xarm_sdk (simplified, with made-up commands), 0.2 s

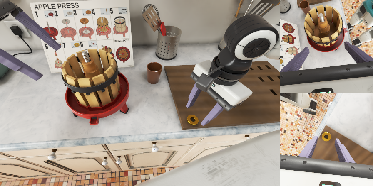R 289 -278 74, 0 0 -100, 99 14 0, 62. L 530 130 219, -15 -48 -86, -96 29 0, 128. Base. Head -19 51. Camera 142 -25 449, 60 -21 -78, -33 -95 0
right.set_servo_cartesian([288.8, -278.3, 73.9, 180.0, 0.0, 97.8])
right.set_gripper_position(413)
left.set_servo_cartesian([529.8, 129.8, 218.7, 179.9, -30.3, -107.0])
left.set_gripper_position(849)
base.move(0.0, 0.0, 0.0)
head.move(-19.0, 50.9)

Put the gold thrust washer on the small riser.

right.set_servo_cartesian([289.1, -277.4, 42.9, 179.9, 0.0, 97.8])
left.set_servo_cartesian([529.9, 129.8, 218.7, 179.9, -30.3, -107.0])
base.move(0.0, 0.1, 0.0)
head.move(-19.1, 50.9)
